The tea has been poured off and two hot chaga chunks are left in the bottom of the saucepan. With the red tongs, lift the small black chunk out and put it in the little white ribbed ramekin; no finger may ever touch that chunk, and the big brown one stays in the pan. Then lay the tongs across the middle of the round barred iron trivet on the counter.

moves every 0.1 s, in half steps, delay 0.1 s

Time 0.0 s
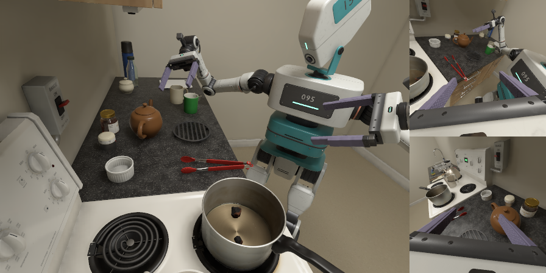C533 R474582458482553417414533540128e516608545 L590572384439549562545458578128e683592356

hold
R500496500 L500496500
R500484500e500484500 L500484500e500484500
R500466500e500466500 L500468500e500466500
R500454500e498456501 L500454500e500456500
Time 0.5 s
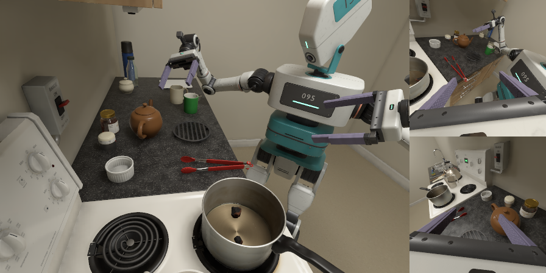C533 R474579458482553417414533540128e516606545 L590569384439549562545457578128e683591356

R500454500e497456499 L500452500e497456499
R500454500e497456499 L500454500e497456499
R500458500e500458500 L500458500e500460500
R500460500e500460500 L500460500e500460500
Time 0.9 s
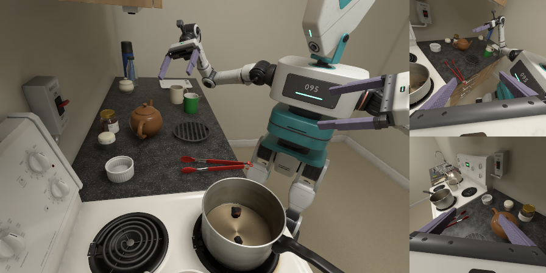C533 R474569458482553417414533540128e516596544 L590559384439549562545458578128e682581356

R500462500e500462500 L500462500e500460500
R500464500e500464500 L500464500e500462500
R500470500e503468501 L500470500e503468501
R500482500e507478502 L500482500e505478502
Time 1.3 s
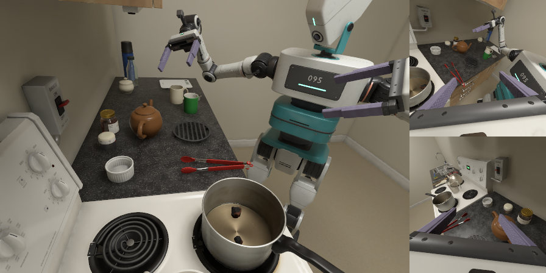C533 R474560458482553417414533540128e516588544 L590551384439549562545458578128e682572356

R500496500
hold
hold
hold
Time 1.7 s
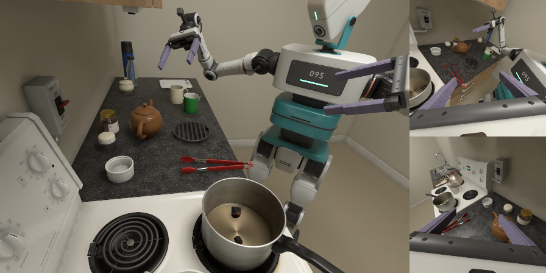C533 R474559458482553417414533540128e517585545 L590549384439549562545458578128e683569356

R502500499
R511512489
R522528479500498500500 L500500500
R534544465
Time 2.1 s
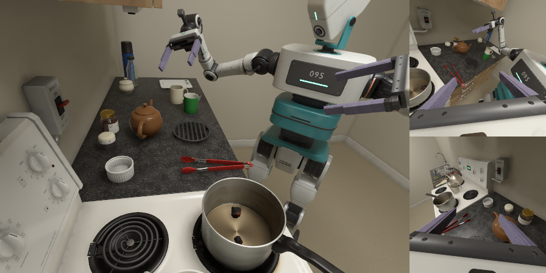C533 R476561456482553417414533540128e517586545 L590549384439549562545458578128e683569356

R544556455503498501500
R549564449503496501500
R547568445
R543570440498500501500
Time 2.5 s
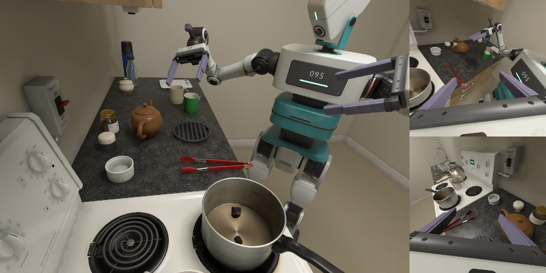C533 R485574446483554417413532538128e521592545 L590549384439549562545458578128e683569356

R538570438496502501460
R532570434496504501460
R524568430498508501460e496496501
R515566428500512496500
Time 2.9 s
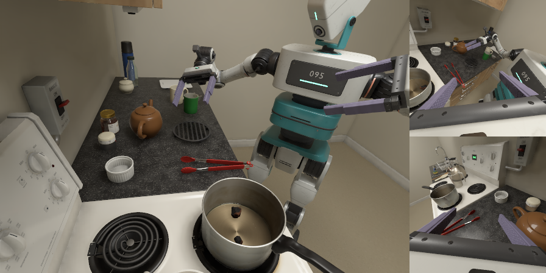C533 R493590431481552417414532540128e526597546 L590549384439549562545458579128e683569356

R508562428503514490500
R503546441509516486478
R499530460517516483500
R500516478521516481500
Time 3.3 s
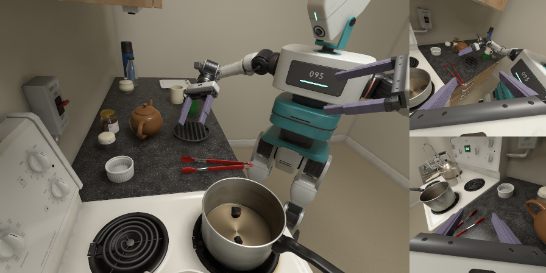C533 R495602417477558422422536550086e516590541 L590549384439549562545458579128e683569356

R503508490521516481500e446406467
R504504500518514485500e466440468
R508502503517512489500
R512504504515512490500
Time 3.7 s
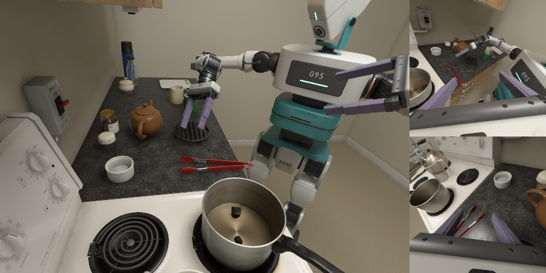C533 R497604415477571434433537564086e504572534 L590549384439549562545458579128e683569356

R523508499518514491500
R533512498524518490500
R543514494523524493500
R548518490523526499500e492530381
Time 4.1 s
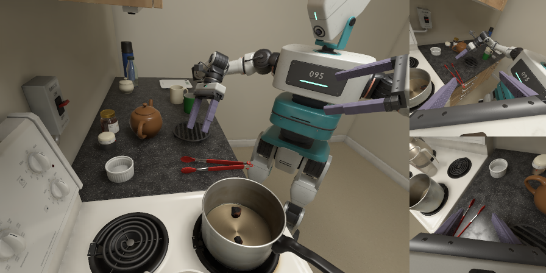C533 R503606415475582449445531577086e501582517 L590549384439549562545458579128e683569356

R551524487521526505500e496508381
R551528482517528511500e502496385
R548530481514526514500e508488394
R545528478510524515500e508464400
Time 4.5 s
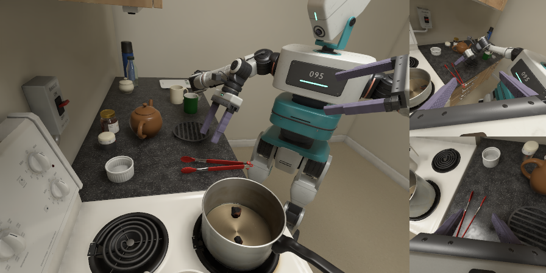C533 R514611411462587467461517590086e500585491 L590549384439549562545458579128e683569356

R544530476509524518500e504434402
R542534475509524518500e514420398
R538532476509522518500e529424398
R535528480507520517500e536440411
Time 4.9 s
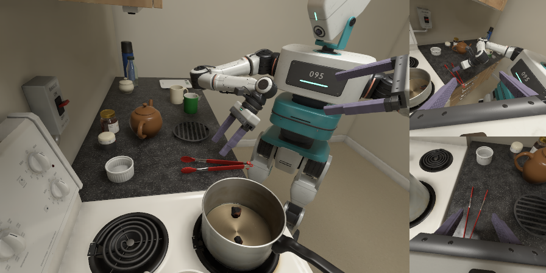C533 R523618405446582482477506597086e502573468 L590549384439549562545458578128e683569356

R528522485505516513500e537456430
R520516490504510509500e532476451
R512510493502506506500e518490474
Re505496491
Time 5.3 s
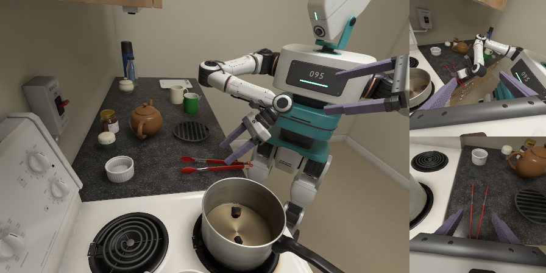C533 R529622402436576492487500599086e510563452 L590549384439549562545458578128e683569356

hold
hold
R494514500499498498495e494492507
R484530498e494484507
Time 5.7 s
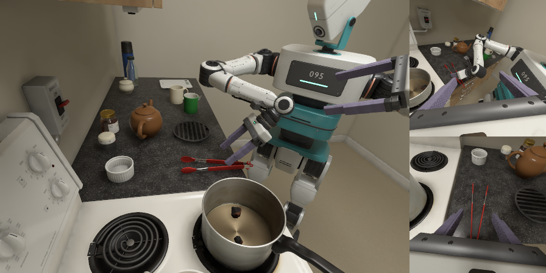C533 R529623402436577492488500599086e511563450 L590549384439549562545458578128e683569356

R480540497e497484503
R480542497e497490503
R484536498e497498503
R491524499500500500460
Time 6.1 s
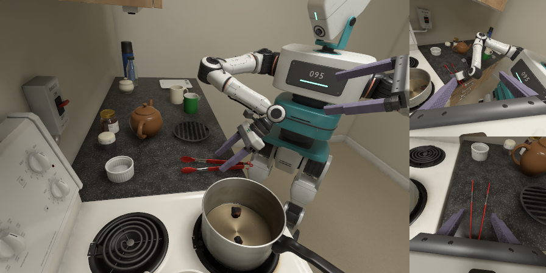C533 R524632402436577492487500599081e510560451 L590549384439549562545458578128e683569356

R496514500500500500460
R499506498499500498465
R500502500
hold
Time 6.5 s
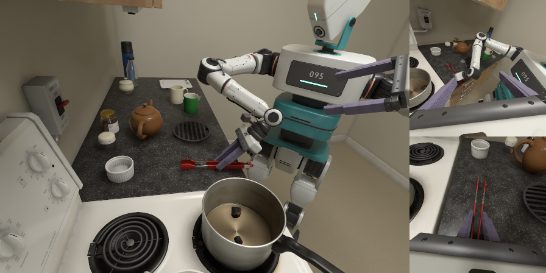C533 R523634401437577492487500599026e510561451 L590549384439549562545458578128e683569356

hold
R485494500500500504500
R471488496500500511500e501480497
R468490495499500520500e514474482
R474496495498500527500e522488470
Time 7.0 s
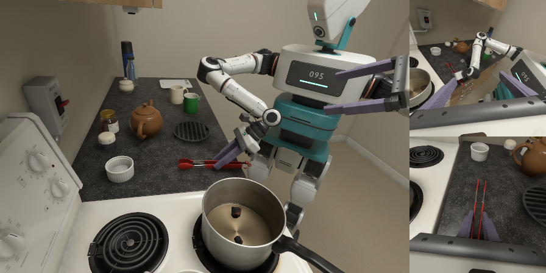C533 R520633401434575492487500599026e510559452 L590549384439549562545458578128e683569356

R476500494495500532500
R480502497495500532500
R482498498495500530500
R486492497496500523500
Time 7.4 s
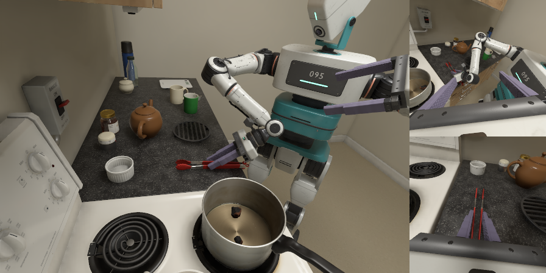C533 R515633400419558490487499599026e515559445 L590549384439549562545458578128e683569356

R492468497500498506500e501476497
R499440496503498490500e488430513
R503420492503494480500e479412530
R508414488505492474500e478400543
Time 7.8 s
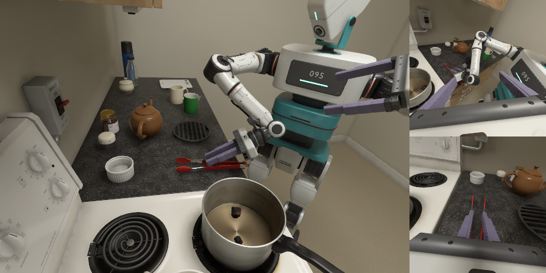C533 R513626399416552489486499599025e516553444 L590549384439549562545458578128e683569356

R505436491505494479500e486426536
R503474497
hold
hold
